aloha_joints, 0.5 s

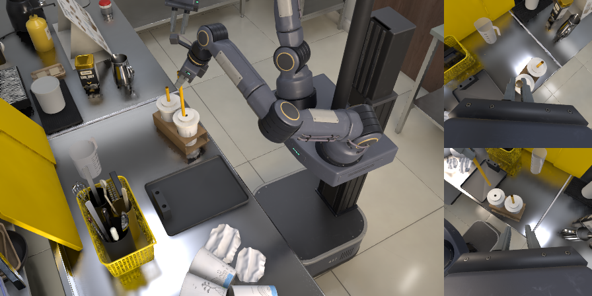R joints 55 2 22 83 15 77 98, 418 -419 1136, 40 36 -84, 68 -74 0, 30. L joints -10 65 81 70 94 -85 34, 513 -163 1121, 40 -34 -85, -66 -75 -1, 10. Torso joints 496. Base. Camera 831 863 2009, -27 -60 -75, -90 43 -2
[-0.180, 1.132, 1.422, 1.219, 1.637, -1.484, 0.590, 0.10, 0.968, 0.043, 0.383, 1.450, 0.260, 1.339, 1.715, 0.27, 0.496, 0.000, 0.000, 0.000]

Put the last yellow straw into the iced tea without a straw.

[-0.221, 1.179, 1.383, 1.268, 1.605, -1.432, 0.666, 0.09, 0.968, 0.042, 0.383, 1.451, 0.260, 1.339, 1.716, 0.27, 0.496, 0.000, 0.000, 0.000]
